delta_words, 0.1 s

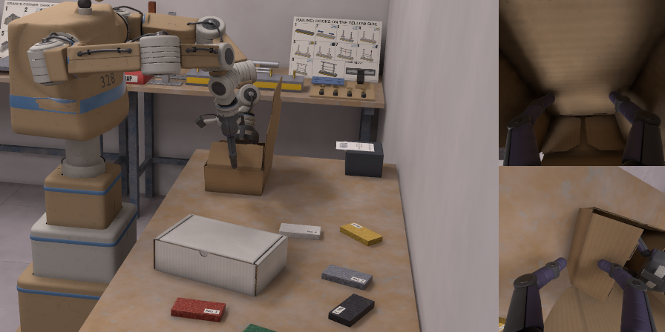R -20 673 1942, 12 95 29, -8 -28 96, 48, tips 0 -32 146, 0 33 146. L -3 768 2047, -7 88 -46, 99 0 -14, 86, tips 0 51 146, 0 -51 146. Base. Camera 786, 1 34 94, 100 -3 0

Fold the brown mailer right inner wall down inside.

R left 1 down 16 away 18 tipaway 3 cw 6 tipleft 4 close 1t500500500i500499500 L left 1 down 10 away 2 tipaway 1 close 15t500500500i500506502 B500500500
